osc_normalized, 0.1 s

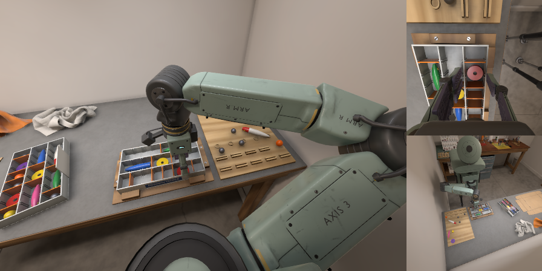R 508 -23 867, 0 0 -100, -100 -1 0, 51. Base. Head -14 46. Camera 234 -20 1261, 67 -17 -72, -24 -97 0

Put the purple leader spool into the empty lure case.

[0.068, -0.073, 0.022, 0.000, 0.000, 0.000, 0.10, 0.000, 0.000, 0.000, 0.000, 0.000]
